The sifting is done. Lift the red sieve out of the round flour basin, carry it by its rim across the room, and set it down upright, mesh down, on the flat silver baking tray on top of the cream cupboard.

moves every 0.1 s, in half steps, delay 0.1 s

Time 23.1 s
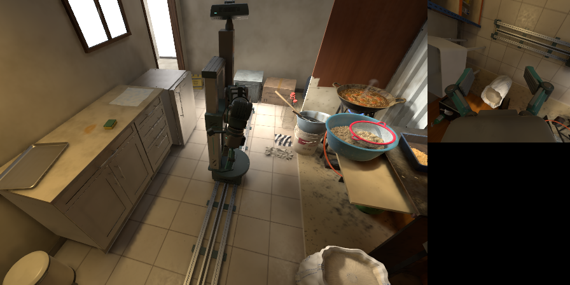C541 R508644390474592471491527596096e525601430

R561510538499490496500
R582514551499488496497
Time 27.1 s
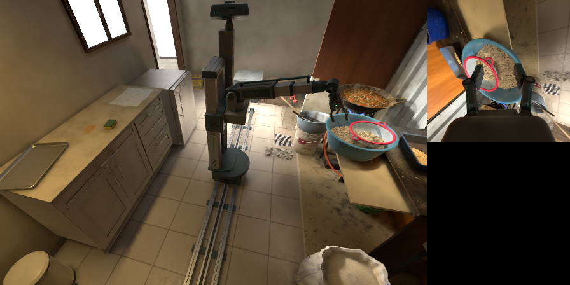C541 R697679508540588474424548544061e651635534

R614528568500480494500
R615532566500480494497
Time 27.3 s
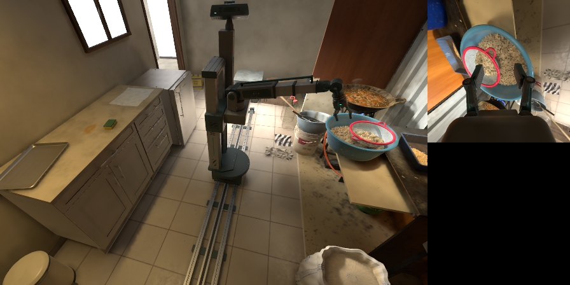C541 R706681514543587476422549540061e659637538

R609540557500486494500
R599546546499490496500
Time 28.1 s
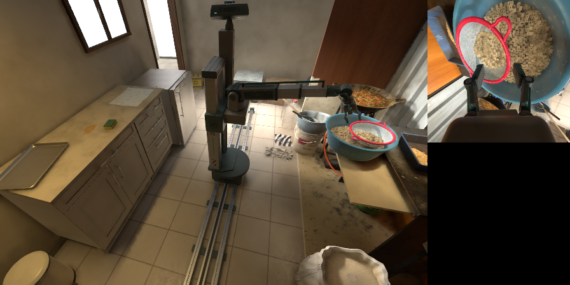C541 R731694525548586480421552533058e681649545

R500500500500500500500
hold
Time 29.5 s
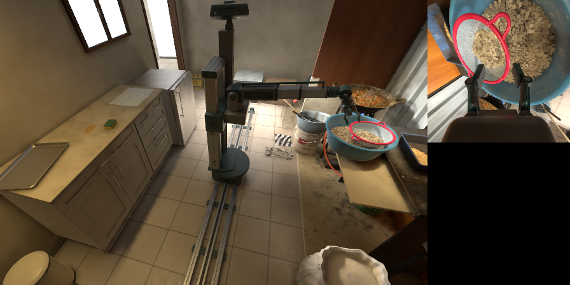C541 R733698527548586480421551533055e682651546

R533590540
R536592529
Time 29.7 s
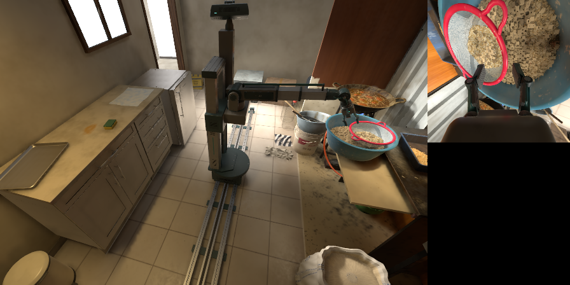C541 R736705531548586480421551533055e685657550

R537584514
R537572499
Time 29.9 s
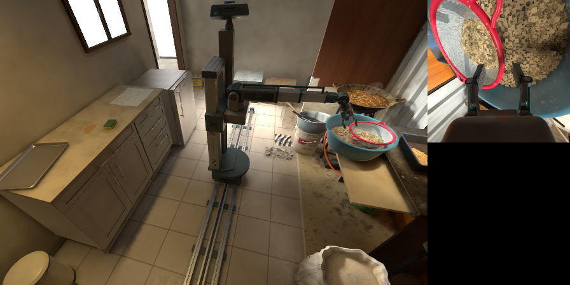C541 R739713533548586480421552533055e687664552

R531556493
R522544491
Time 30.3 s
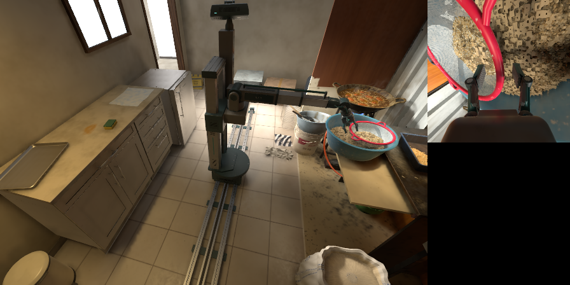C541 R744723532548586480421552533055e693674552

hold
R500500500500500500460
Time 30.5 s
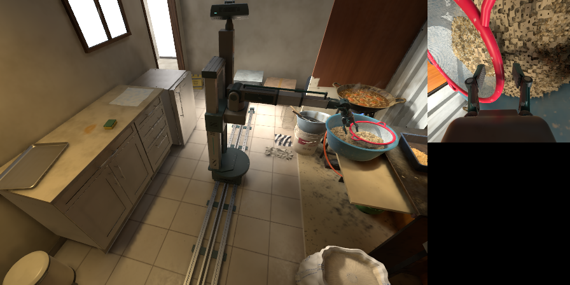C541 R744724532548586480421552533055e694675551

R500500500500500500460
R500500500500500500460
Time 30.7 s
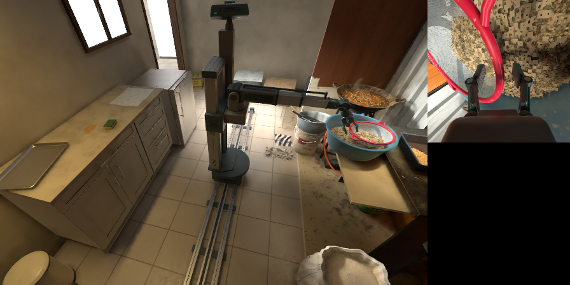C541 R744724532548586480421552533055e694675551

hold
R500500500500500500460
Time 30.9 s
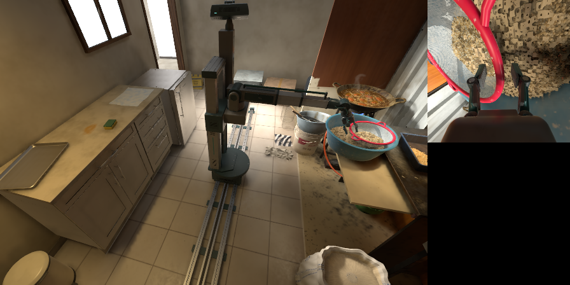C541 R744724532548586480421552533045e694675551

R500500500500500500462
hold
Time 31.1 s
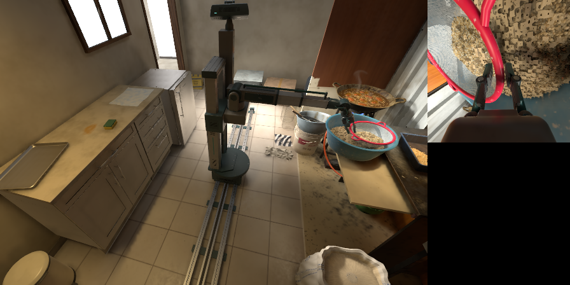C541 R744724532548586480421552533018e694675551

hold
hold
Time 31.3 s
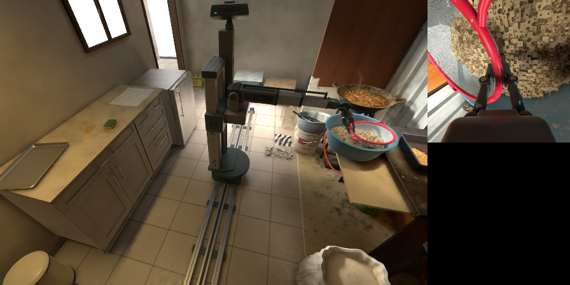C541 R744724532548586480421552533016e694675551

hold
hold
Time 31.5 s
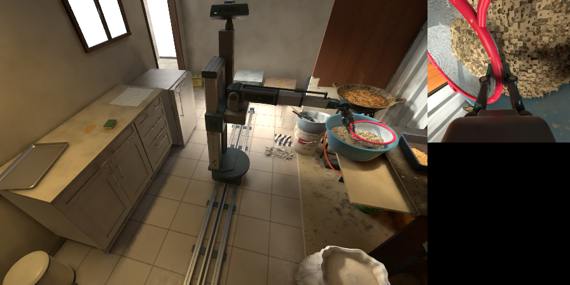C541 R744724532548586480421551533015e694675551

hold
hold
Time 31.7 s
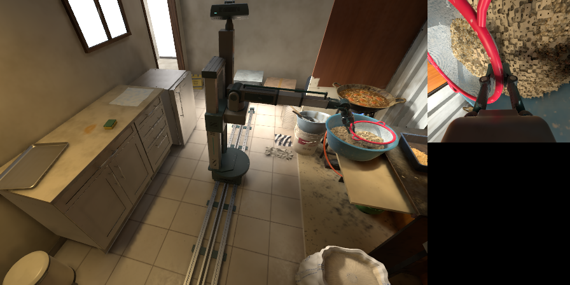C541 R744724532547586480421551533015e694675551

hold
R502482499499500496500
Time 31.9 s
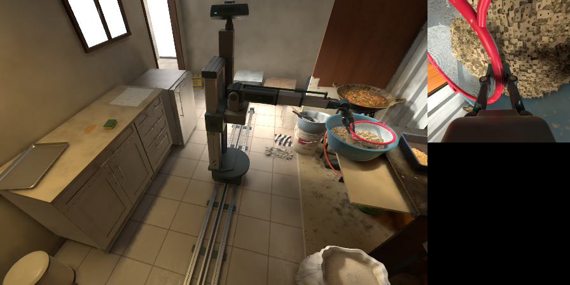C541 R744724532547586481421551533015e694675551

R501460498495500491500
R501434498494500487500
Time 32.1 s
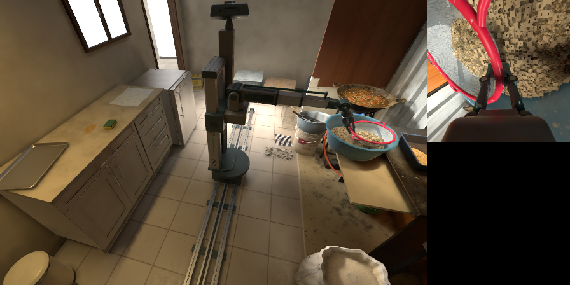C541 R745723532548586480421552533015e694675551

R501416498493500483500
R502398499494500485500
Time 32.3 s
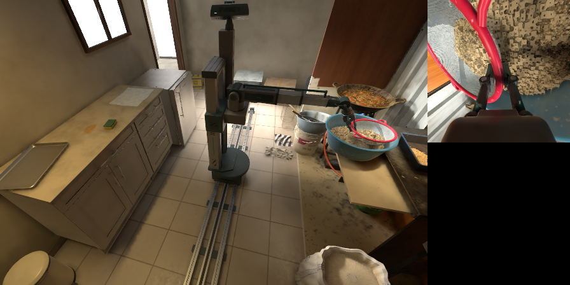C541 R745717532551584479423555532015e693672552

R500386500
R500378500
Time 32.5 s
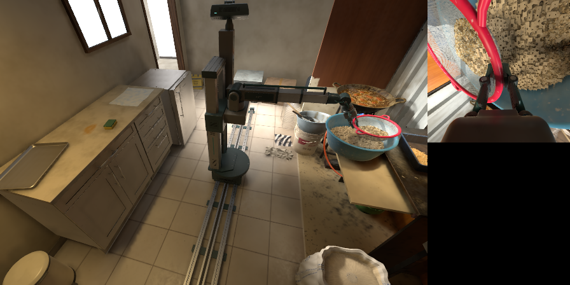C541 R745709531554581478425558531015e691666552

R500376500
R500376500
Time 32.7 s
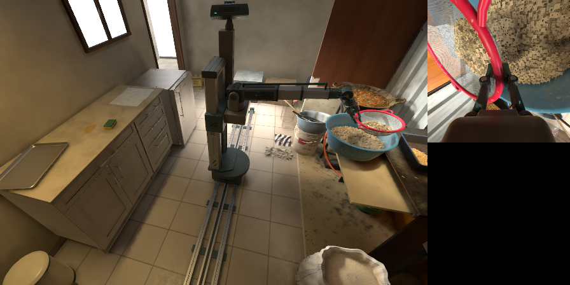C541 R745698532554581477425559531015e690657553

R500376500
R500382500
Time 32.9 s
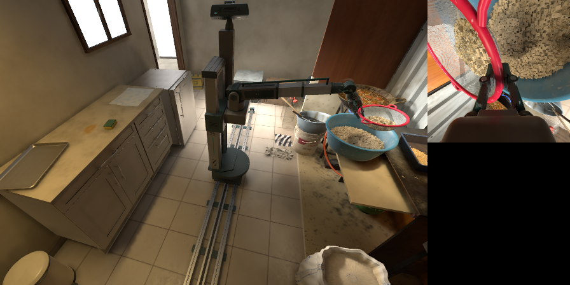C541 R745687532554581477425559531015e691648552

R500392500
R500410500
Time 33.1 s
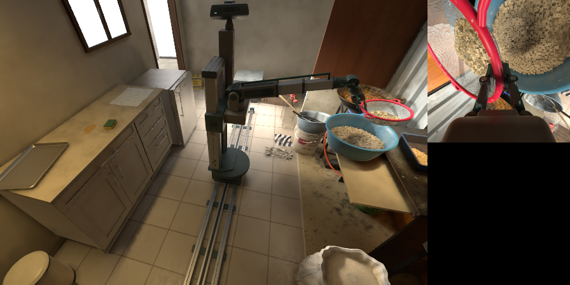C541 R745677532554581477425559531015e691639552

R500426500
R500454500
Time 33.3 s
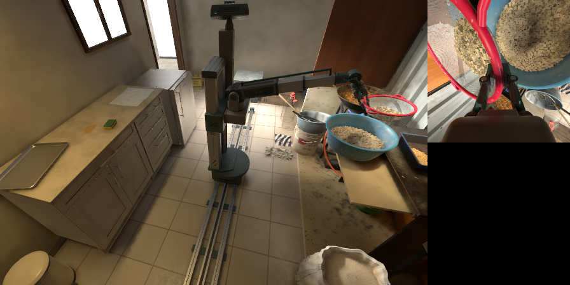C541 R745669532554581477425559531015e691631552

R500476500
hold
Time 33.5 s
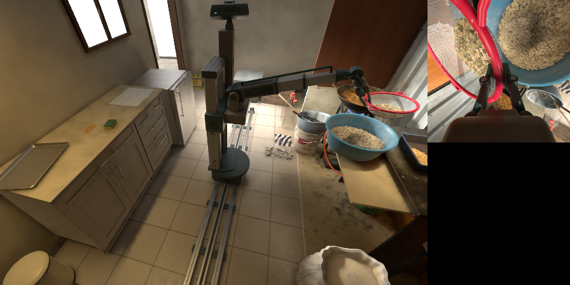C541 R745665532554581477425559531015e691627552

R500498500
hold
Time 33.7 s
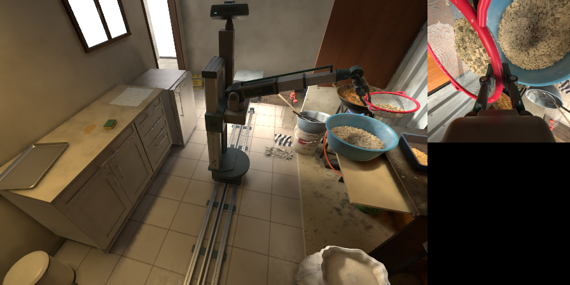C541 R745665532554581477425559531015e691626552

hold
R500498500499500496500
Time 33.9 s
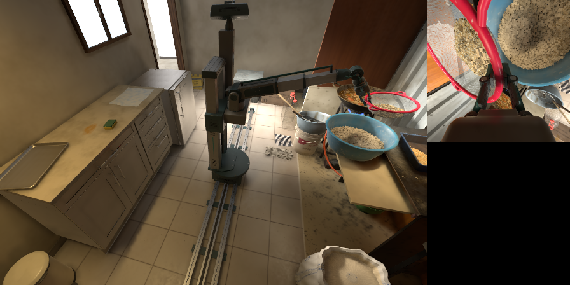C541 R745665532554581477425559531015e691626552

B500500498
B500499494
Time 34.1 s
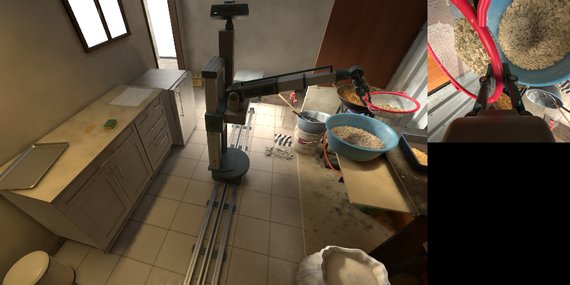C541 R745665531555581477426559531015e691626552

B500499489
B500498484
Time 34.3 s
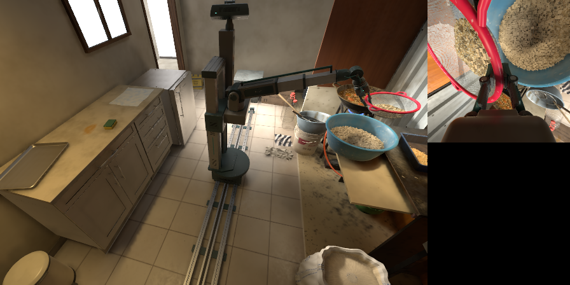C541 R744665529555580477426559532015e691627551

B500498479
B500497474
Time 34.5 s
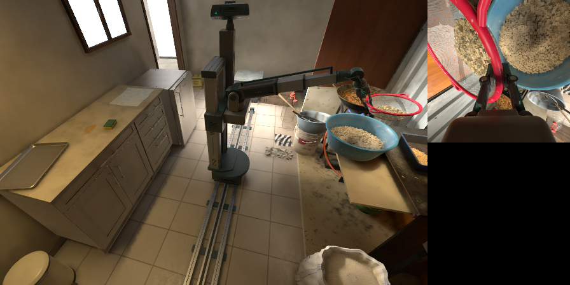C541 R742665523554580475427559534015e689627547

B500497470
B500496465
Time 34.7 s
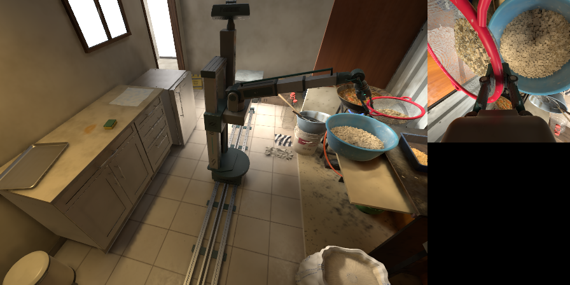C541 R738665515553580473428559536015e687627541

B501495461
B501494456
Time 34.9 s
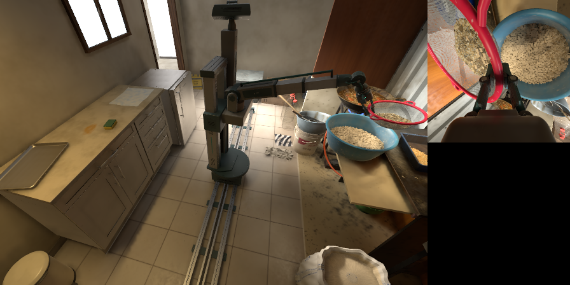C541 R733665503552580470430559540015e683627533

B501493452
B501492448
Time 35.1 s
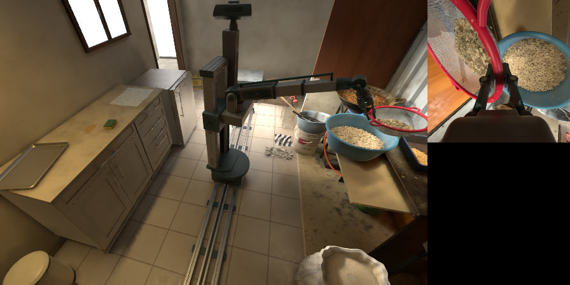C541 R726665489550580467433559544015e678627522

B502490445
B503489441
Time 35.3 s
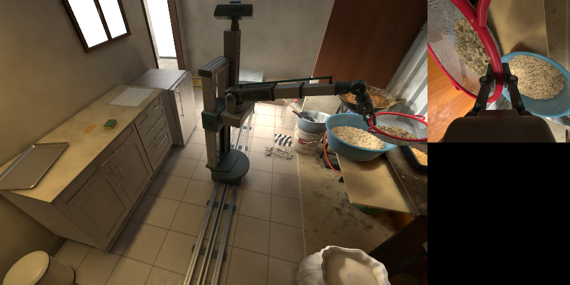C541 R716665472547580464437559549015e671627510

B504488437
B504487433
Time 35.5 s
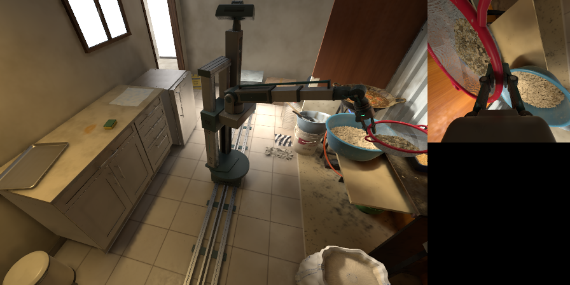C541 R703665454544580460441559555015e662627496

B506485430
B508484427
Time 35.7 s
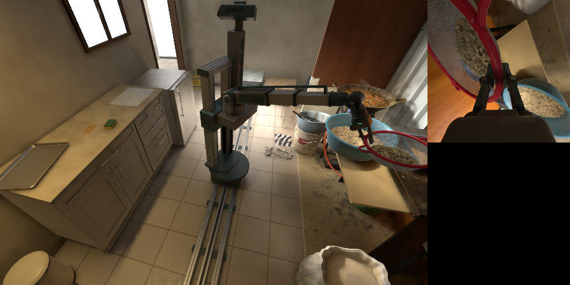C541 R687665435540580456447559560015e651627480

B509482424
B510481422
